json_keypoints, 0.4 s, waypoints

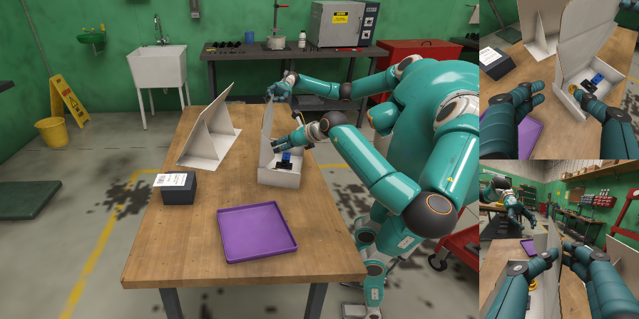R 558 -101 1080, 22 97 -8, 95 -20 24, 0, tips 0 -8 145, 12 8 147, -12 6 146. L 478 183 1029, 58 -53 -62, -67 -74 0, 44, tips 0 31 145, 12 -30 147, -12 -30 147. Base. Camera 415 1014 1495, 21 -81 -54, -97 -24 -2
{"right": {"points": [530.9, -217.2, 1089.2, 548.1, -98.6, 1077.3, 567.2, -102.6, 1082.1], "thumb": [0.0, -7.8, 145.1], "index": [11.5, 8.3, 146.6], "middle": [-11.5, 5.5, 146.5]}, "left": {"points": [408.3, 246.5, 1102.4, 456.9, 159.3, 1028.6, 499.9, 206.9, 1028.5], "thumb": [0.0, 31.2, 145.2], "index": [11.5, -30.0, 146.6], "middle": [-11.5, -30.3, 147.0]}, "base": [0.0, 0.0, 0.000]}

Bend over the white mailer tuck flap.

{"right": {"points": [524.3, -218.8, 1083.5, 539.2, -100.3, 1068.2, 556.2, -102.8, 1078.5], "thumb": [0.0, 8.3, 136.4], "index": [11.5, -6.0, 139.8], "middle": [-11.5, -7.3, 140.3]}, "left": {"points": [408.4, 246.3, 1102.3, 456.9, 159.0, 1028.4, 500.1, 206.8, 1028.4], "thumb": [0.0, 30.5, 145.2], "index": [11.5, -29.4, 146.5], "middle": [-11.5, -30.4, 147.0]}, "base": [-0.1, -0.1, 0.000]}
